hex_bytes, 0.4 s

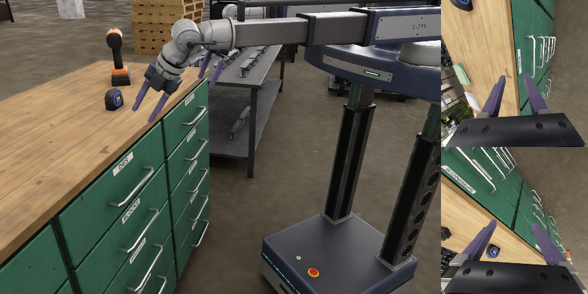R -52 351 1163, -39 91 -9, 47 11 -87, 80. L -204 332 807, -53 83 14, 80 55 -23, 40. Camera 636, 0 48 88, 100 0 0

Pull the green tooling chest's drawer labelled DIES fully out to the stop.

8A983A9B07FD80A8000007F88FE98D7F58007FF7FA
